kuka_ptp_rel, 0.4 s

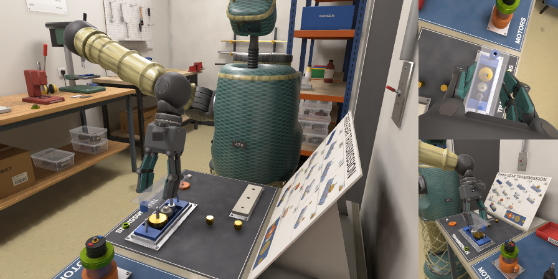R joints 128 34 63 116 95 69 80, 701 -57 105, 37 -1 -93, -4 -100 0, 58. Torso joints 485. Camera 1208 270 429, -88 -35 -32, -37 93 1

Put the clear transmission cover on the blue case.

PTP_REL {A1 -0.49, A2 0.06, A3 -0.36, A4 0.36, A5 -0.75, A6 -0.63, A7 0.01}
GRIP(51.9)
